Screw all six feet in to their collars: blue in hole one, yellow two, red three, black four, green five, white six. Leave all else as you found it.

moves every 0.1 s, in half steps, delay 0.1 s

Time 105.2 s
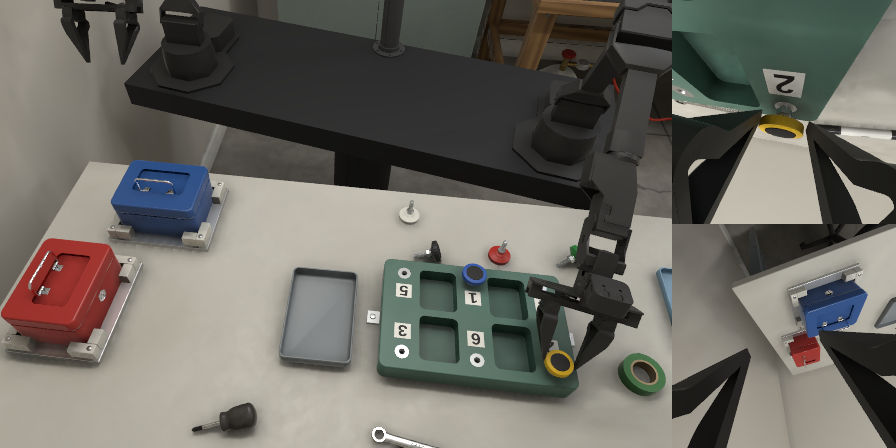C550 R397627449493581441599500487066 L588671326477572434596506472042

L442478459494502499500
L448478428496504498500
L450478414494506501500
L480472428
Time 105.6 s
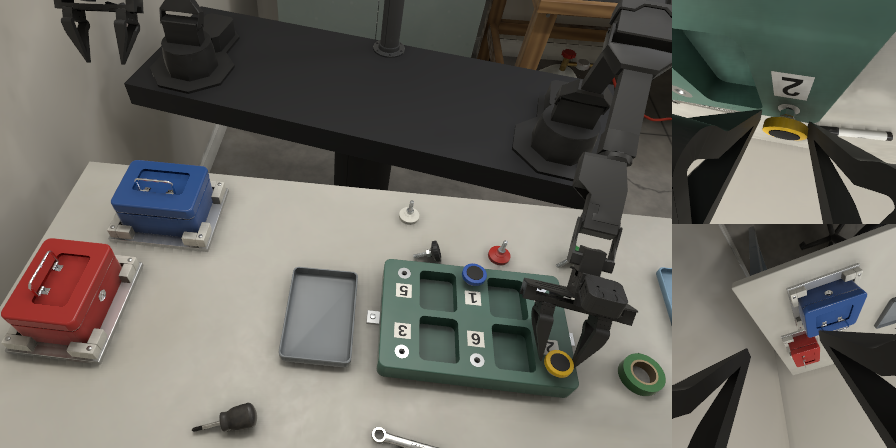C550 R397627449493581441599500487066 L587671324481572434597504477043

L520468450
L547458490490502505500
L560454525490498505500
L547454556
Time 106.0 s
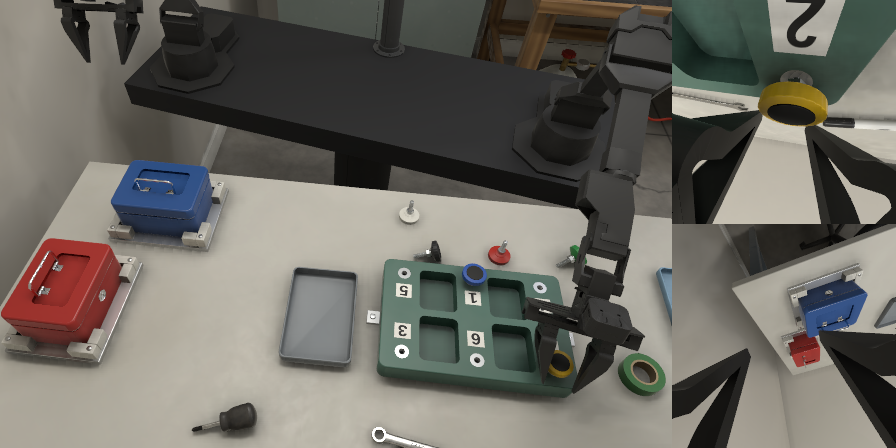C550 R397627449493581441599500487066 L586671316478572434596504473041

L542454571490498501500
L513454559
L479458538
L456468498494498501500
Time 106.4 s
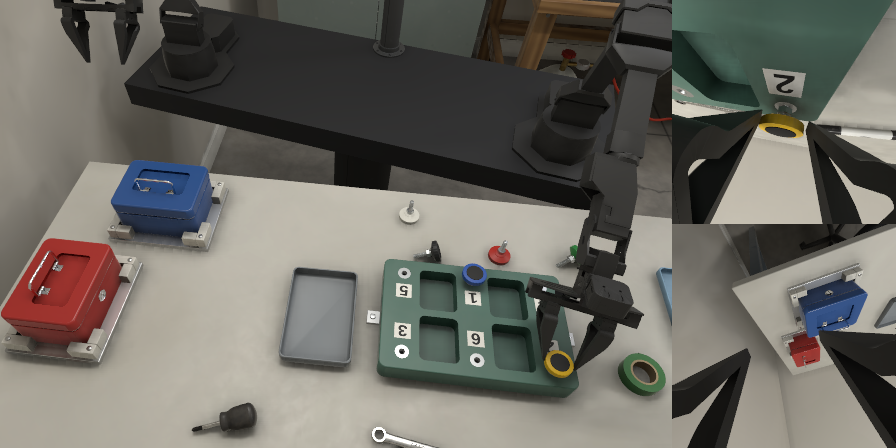C550 R397627449493581441599500487066 L588671326477572434596506472042

L443476467496502498500
L448478458
hold
hold
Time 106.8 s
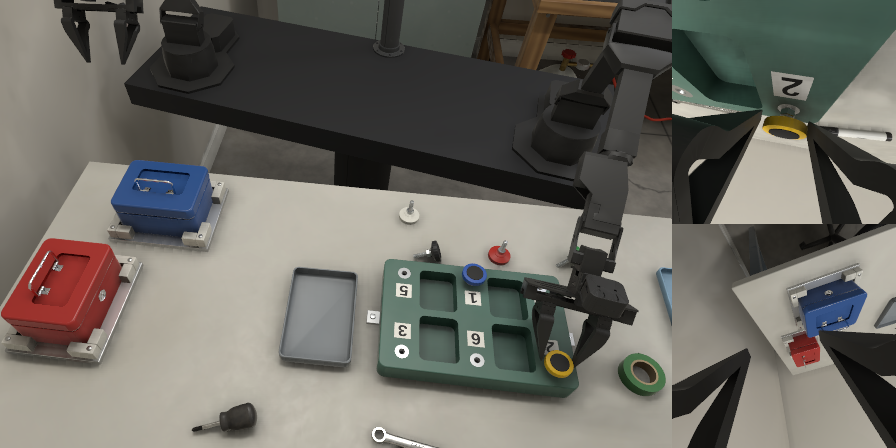C550 R397627449493581441599500487066 L587671324481573434597505477043

hold
L458478500
hold
hold
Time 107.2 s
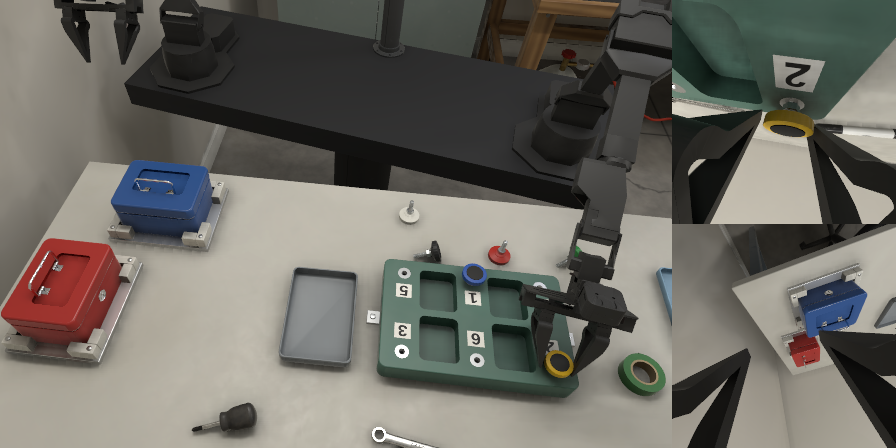C550 R397627449493581441599500487066 L586671322481572434597504476043

L458478498
L452478476
L452478454
L481474447
